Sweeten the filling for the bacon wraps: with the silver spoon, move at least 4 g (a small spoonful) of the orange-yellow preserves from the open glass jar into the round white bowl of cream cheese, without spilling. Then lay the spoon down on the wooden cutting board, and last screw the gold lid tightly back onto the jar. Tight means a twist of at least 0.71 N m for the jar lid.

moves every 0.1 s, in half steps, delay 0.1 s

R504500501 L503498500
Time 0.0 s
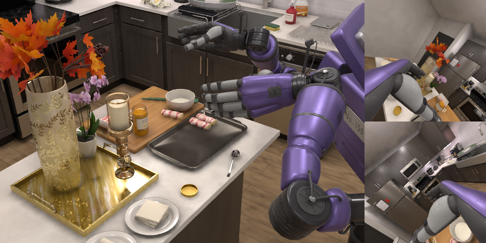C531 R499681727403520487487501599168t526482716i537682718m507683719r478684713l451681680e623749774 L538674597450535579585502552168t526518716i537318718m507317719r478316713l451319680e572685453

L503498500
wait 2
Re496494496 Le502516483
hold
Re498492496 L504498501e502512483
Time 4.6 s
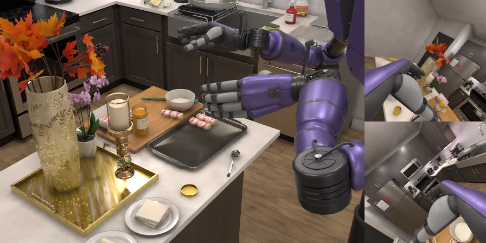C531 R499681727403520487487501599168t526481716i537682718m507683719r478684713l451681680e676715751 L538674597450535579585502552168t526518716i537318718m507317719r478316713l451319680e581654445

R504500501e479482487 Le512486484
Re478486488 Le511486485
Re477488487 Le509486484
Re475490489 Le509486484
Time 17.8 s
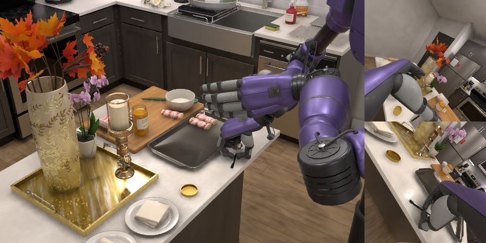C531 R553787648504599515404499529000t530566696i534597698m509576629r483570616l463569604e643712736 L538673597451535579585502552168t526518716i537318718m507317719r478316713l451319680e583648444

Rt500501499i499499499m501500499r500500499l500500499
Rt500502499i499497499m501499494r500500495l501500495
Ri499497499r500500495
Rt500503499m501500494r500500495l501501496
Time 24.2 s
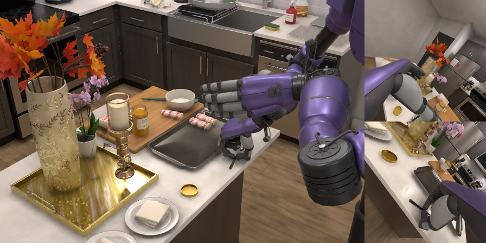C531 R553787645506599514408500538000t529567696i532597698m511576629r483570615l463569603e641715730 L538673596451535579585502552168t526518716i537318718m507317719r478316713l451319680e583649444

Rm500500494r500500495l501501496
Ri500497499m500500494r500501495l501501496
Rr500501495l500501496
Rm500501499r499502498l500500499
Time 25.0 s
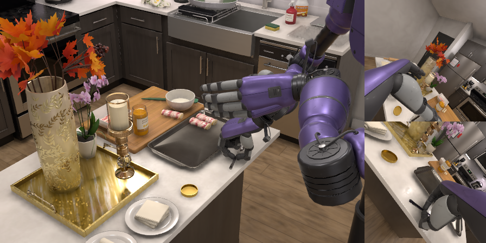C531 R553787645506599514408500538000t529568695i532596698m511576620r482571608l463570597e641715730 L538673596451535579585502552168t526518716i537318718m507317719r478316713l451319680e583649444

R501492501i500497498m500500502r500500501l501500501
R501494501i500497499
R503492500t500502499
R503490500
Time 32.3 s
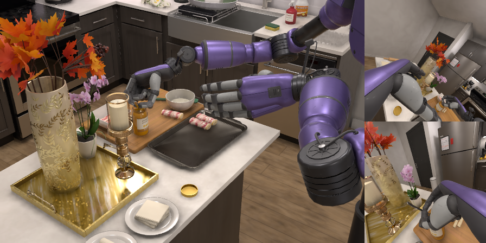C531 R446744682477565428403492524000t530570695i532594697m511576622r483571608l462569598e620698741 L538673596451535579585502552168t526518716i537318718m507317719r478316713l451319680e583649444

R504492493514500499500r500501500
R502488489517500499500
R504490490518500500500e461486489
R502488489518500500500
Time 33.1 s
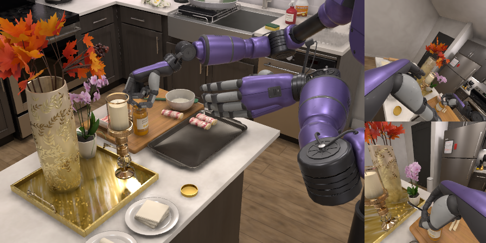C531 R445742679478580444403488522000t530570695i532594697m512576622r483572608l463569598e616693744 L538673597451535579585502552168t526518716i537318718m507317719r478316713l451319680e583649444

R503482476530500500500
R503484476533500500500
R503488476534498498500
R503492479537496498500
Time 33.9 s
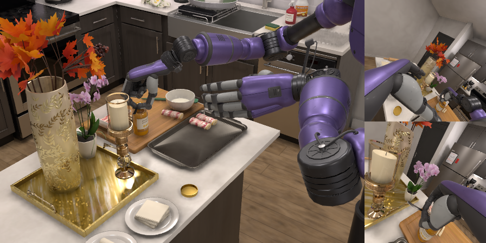C531 R445739673479597489403480515000t530570695i532594697m512576622r483572609l463569599e604693735 L538673596450535579585502552168t526518716i537318718m507317719r478316713l451319680e583649444

R507490493534498498500
R519492520527506497500
R532496551520514496500e482494490
R546502577508518497500e503494511
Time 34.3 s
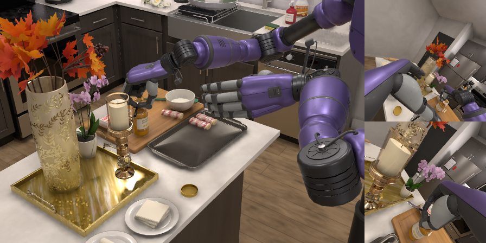C531 R447737676480597515403477513000t530570695i532594697m512576622r483572609l463569599e599691732 L538673596451535579585502552168t526518716i537318718m507317719r478316713l451319680e583649444

R553506594500522497500e519498520
R556510599494526497500e527502524
R556516599494526497500e525502520
R556524596496526496500e526504518
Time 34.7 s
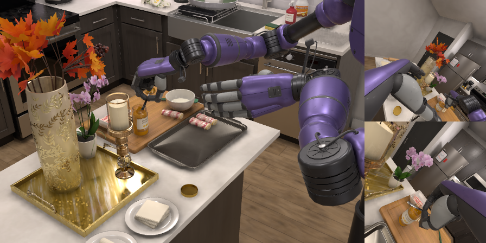C531 R458738695481597518407477530000t530570695i532594697m512576622r483572609l463569599e611691742 L538673597451535580585502552168t526518716i537318718m507317719r478316713l451319680e583649444

R554528595494526497500e528504514
R554536595493526499500e530508514
R553540594493524502500e532508513
R553546591493524502500e533510511
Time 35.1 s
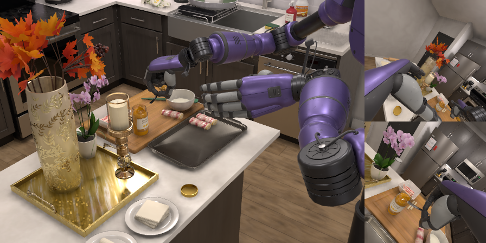C531 R468743712482597515414477545000t530570695i532594697m512576622r483572609l463569599e620690749 L538673596451535580585502552168t526518716i537318718m507317719r478316713l451319680e583649444

R553546591492524500500
R551546587490522502500
R550546582488520505500
R541542562482514511500
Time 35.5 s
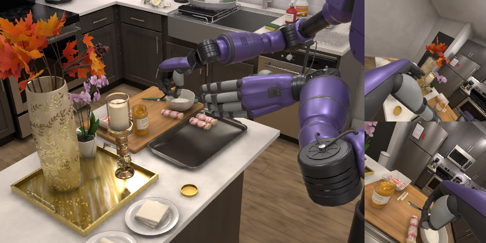C531 R479753732481598509424479562000t530570695i532594697m512576622r483572609l463569599e638689758 L538673596451535580585502552168t526518716i537318718m507317719r478316713l451319680e583649444

R529534540478508515500
R518524522480506517500
R512520514482504514500e518518489
R509524508489502509500e499520483
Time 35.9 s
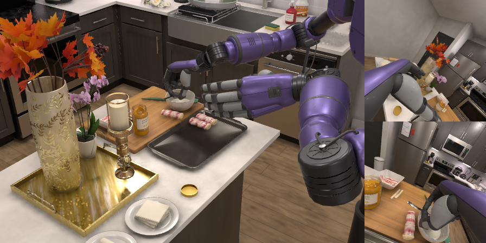C531 R483760738470595493429483568000t530570695i532594697m512576622r483572609l463569599e651689761 L538673596451535579585502552168t526518716i537318718m507317719r478316713l451319680e583649444

R507526507496502504500e488524478
R506518503
hold
hold
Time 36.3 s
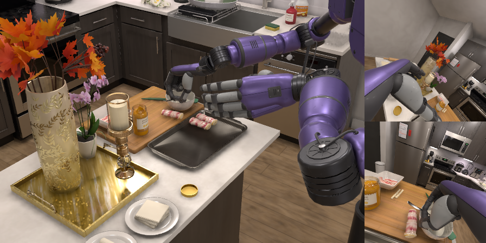C531 R484764739467594489430483570000t530570695i532594697m512576622r483572609l463569599e653691761 L538673596451535579585502552168t526518716i537318718m507317719r478316713l451319680e583649444

R504498498
Rm499501499r500500499l501500499
Rm499501498r499500498
R504500501l500501498
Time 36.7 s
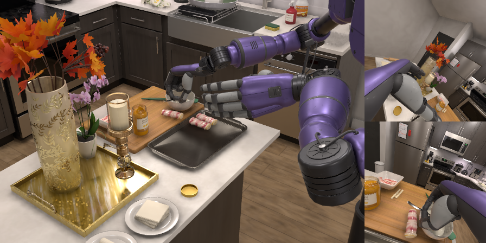C531 R484764739467594490430483570000t530570695i532594697m511576622r483572608l463569598e653691760 L538673596451535579585502552168t526518716i537318718m507317719r478316713l451319680e583649444

R504500501m500500498r500501498
hold
hold
R506492505493500505500
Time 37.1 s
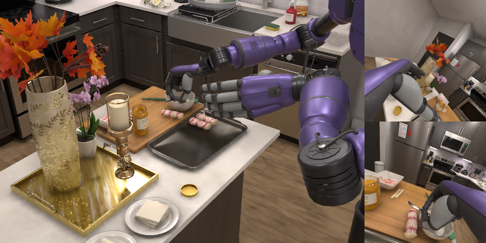C531 R484765739467594490430483570000t530570695i532594697m511577620r483572606l462570597e653691760 L538673596451535579585502552168t526518716i537318718m507317719r478316713l451319680e583649444

R509486508488500511500
R513482512482500514500
R514480515478500515500l501500500
R514480518477500517500m500500501r499500501
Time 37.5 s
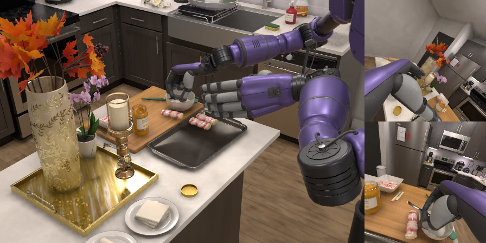C531 R484762739461591482431485571000t530570695i532594697m511577619r483572606l462570596e658690762 L538673596451535580585502552168t526518716i537318718m507317719r478316713l451319680e583649444

R514482518478502518500m500500502l501499501
R516484518478502518500
R518484516478502515500m500500502r500499501l501499501
R518484519480502517500r500499501l501500501e511508494
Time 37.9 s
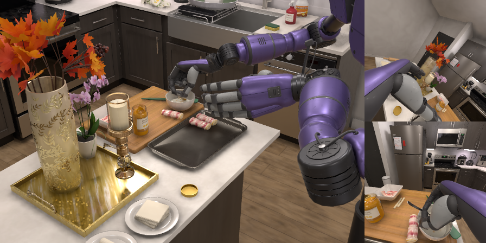C531 R486757742449579466433489573000t530570695i532594697m511576621r482572607l462570597e671689763 L538673596451535580585502552168t526518716i537318718m507317719r478316713l451319680e583649444

R515486519480502517500r500500501
R516490518478502515500m500500501r500500501
R517490520477502517500
R518490519478502518500
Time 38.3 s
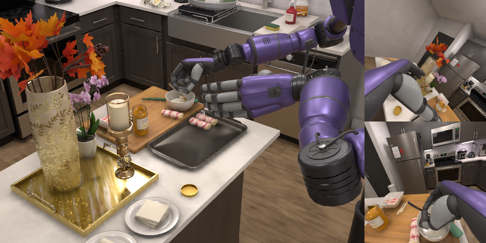C531 R488754745441566454434493575000t530570695i532594697m511576622r483571609l463570598e679689763 L538673596451535579585502552168t526518716i537318718m507317719r478316713l451319680e583649444

R518492519478500515500
R517492520478502515500
R518494522478502515500
R519498520478502515500
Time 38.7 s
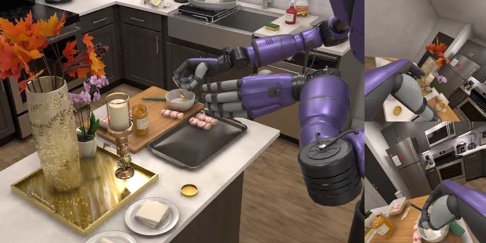C531 R491751748434551445435496576000t530570695i532594697m511576622r483571609l463570598e682688763 L538673596451535579585502552168t526518716i537318718m507317719r478316713l451319680e583649444

R518496522478502515500
R518498519478500515500
R518500519478500515500
R517502520478502515500
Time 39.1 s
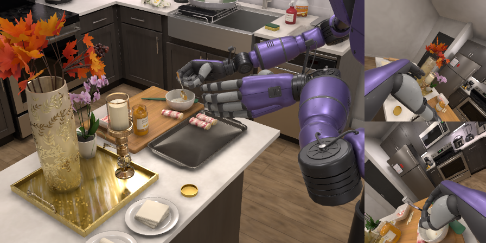C531 R494749752429533438435501576000t530570695i532594697m511576622r483571609l463570598e684686765 L538673596451535579585502552168t526518716i537318718m507317719r478316713l451319680e583649444

R518502519478502515500
R518502519478500515500
R518504519479500514500
R515506519479500514500
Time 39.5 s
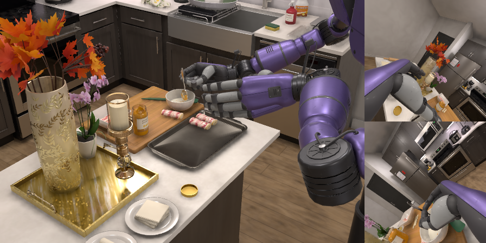C531 R497749757425510434434505575000t530570695i532594697m511576622r483571609l463570598e680686765 L538673596451535579585502552168t526518716i537318718m507317719r478316713l451319680e583649444

R516508518479502514500
R514506515481502512500
R512506511483500509500
R507500507
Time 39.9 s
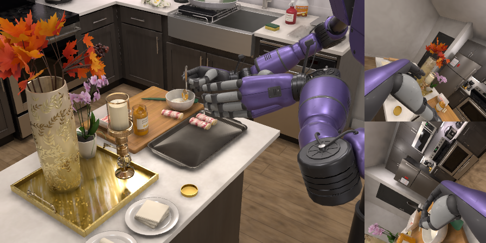C531 R500749760425492434434509574000t530570695i532594697m511576622r483571609l463570598e676690762 L538673596451535579585502552168t526518716i537318718m507317719r478316713l451319680e583649444

hold
hold
hold
hold
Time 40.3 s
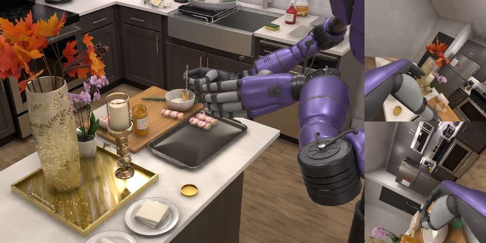C531 R500749761425490434433510574000t530570695i532594697m511576622r483571609l463570598e676690762 L538673596451535579585502552168t526518716i537318718m507317719r478316713l451319680e583649444

R503500500
hold
hold
R504498501497500503500
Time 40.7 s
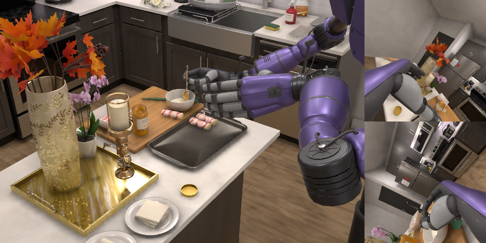C531 R500750761425491434433510574000t530570695i532594697m511576622r483571609l463570598e676690762 L538673596451535579585502552168t526518716i537318718m507317719r478316713l451319680e583649444

R506500503494500503500
R507504504493500505500
R507504504493500505500
R506502503495500506500
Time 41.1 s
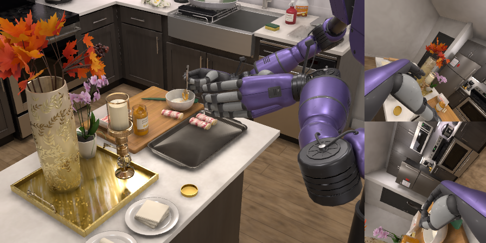C531 R501750762426486434433511573000t530570695i532594697m511576622r483571609l463570598e674692760 L538673596451535579585502552168t526518716i537318718m507317719r478316713l451319680e583649444

R506500503496502504500
R506502503494502503500
R506502505494500503500
R506500505494500503500t500503499i500497499
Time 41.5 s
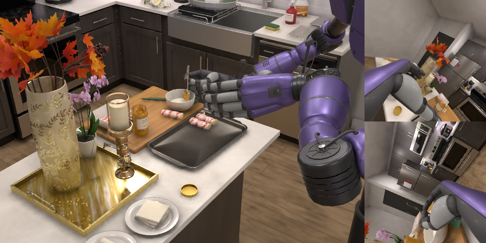C531 R502751763426481436433512573000t530570695i532594697m511576622r483571609l463570598e673695759 L538673596451535579585502552168t526518716i537318718m507317719r478316713l451319680e583649444

R506502503494500503500r500500499
R506504503493500505500m500500499l500500499
R506502503493500505500t501503499i501496498
Rm500501498r500501499
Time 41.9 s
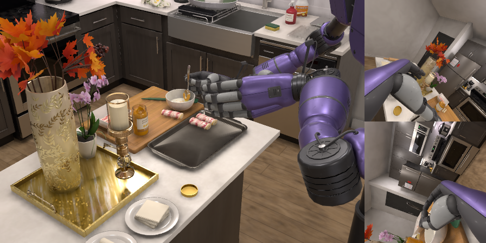C531 R502751764427476436432513573000t529571695i532594698m512576622r483571608l462570598e671697757 L538673596451535579585502552168t526518716i537318718m507317719r478316713l451319680e583649444

Ri500497499
Rt500502500m499500500l501500500
Rm499500502r500500501l501500501
hold
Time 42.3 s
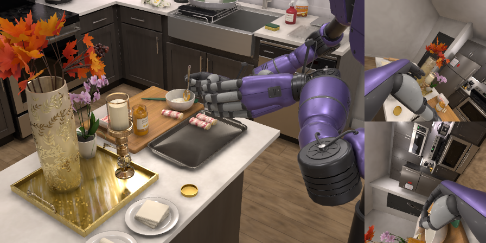C531 R502751764427475437432514572000t529571695i532594698m511577620r483572607l462570598e671697757 L538673596451535579585502552168t526518716i537318718m507317719r478316713l451319680e583649444

Rm500500502
hold
Rr500500501
hold
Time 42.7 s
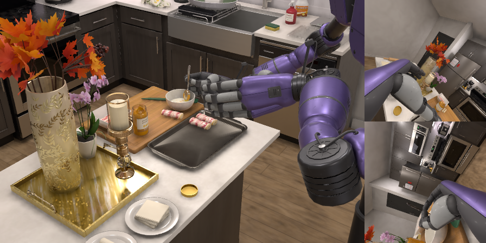C531 R502751764427475437432514572000t529571695i532594698m511576622r483572608l463570598e671697757 L538673596451535579585502552168t526518716i537318718m507317719r478316713l451319680e583649444

hold
hold
hold
hold
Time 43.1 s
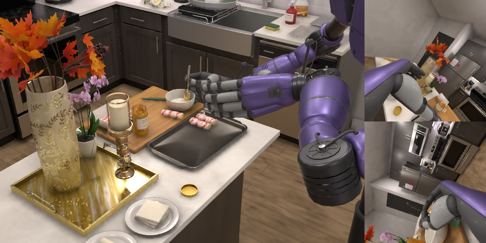C531 R502751764427475437432514572000t529571695i532594698m511576622r483572609l463569599e671697757 L538673596451535579585502552168t526518716i537318718m507317719r478316713l451319680e583649444

hold
hold
R504496498
hold
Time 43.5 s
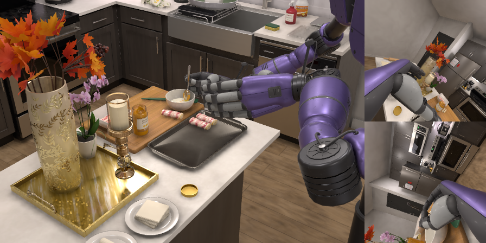C531 R502751764427475437432514572000t529571695i532594698m511576622r483572609l463569599e671697757 L538673596451535579585502552168t526518716i537318718m507317719r478316713l451319680e583649444

hold
hold
R501498499503500500500
R500498494504500498500
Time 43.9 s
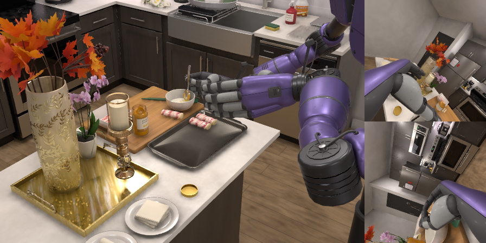C531 R502751763427475436433513573000t529571695i532594698m511576622r483572609l463569599e671696757 L538673596451535579585502552168t526518716i537318718m507317719r478316713l451319680e583649444

R498498493506500497500
R498498493504500496500
R500498494504500496500
R500498494506500497500
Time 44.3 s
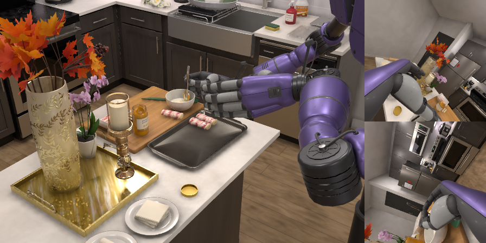C531 R501751762426479436433513573000t529571695i532594698m511576622r483572609l463569599e672695758 L538673596451535579585502552168t526518716i537318718m507317719r478316713l451319680e583649444

R500500494506500497500
R500498494504500498500
R500494494
hold
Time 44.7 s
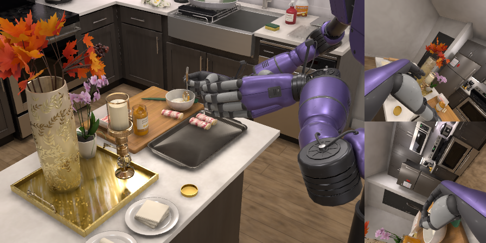C531 R500752761426483435433511573000t529571695i532594698m511576622r483572609l463569599e673695758 L538673596451535579585502552168t526518716i537318718m507317719r478316713l451319680e583649444

R503494500499500501500
R503492500
R503492497497500500500
R503492497497500500500
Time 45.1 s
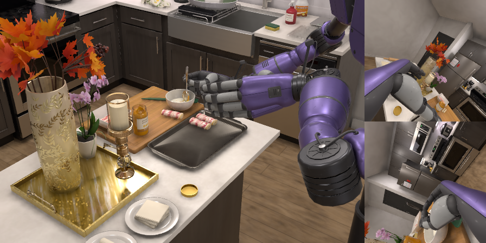C531 R500751761426482435433512573000t529571695i532594698m511576622r483572609l463569599e673694759 L538673596451535579585502552168t526518716i537318718m507317719r478316713l451319680e583649444

R503492500499500501500
R503490500497500503500
R503490500
R503490497499500501500
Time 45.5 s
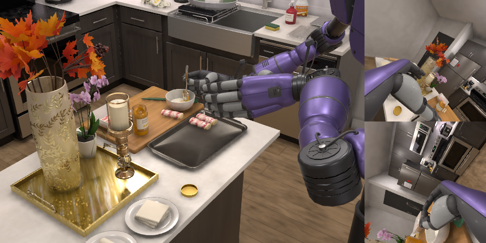C531 R500749760426480436433512573000t529571695i532594698m511576622r483572609l463569599e673695759 L538673596451535579585502552168t526518716i537318718m507317719r478316713l451319680e583649444

R503488497497500503500
R503486497
R501486499497500503500
R501486499497500503500
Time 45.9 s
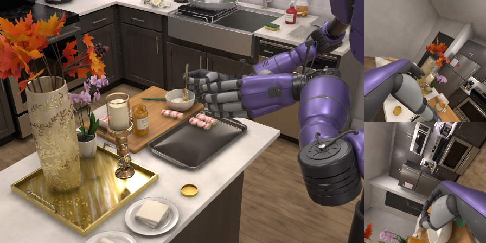C531 R500747760426479436433513573000t529571695i532594698m511576622r483572609l463569599e674695759 L538673596451535579585502552168t526518716i537318718m507317719r478316713l451319680e583649444

R503486497497500503500
R503486497497500503500
R501486499
R501486499496500502500
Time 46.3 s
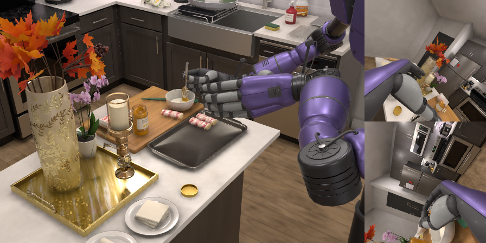C531 R500744760427476436433513573000t529571695i532594698m511576622r483572609l463569599e674695759 L538673596451535579585502552168t526518716i537318718m507317719r478316713l451319680e583649444

hold
hold
hold
hold
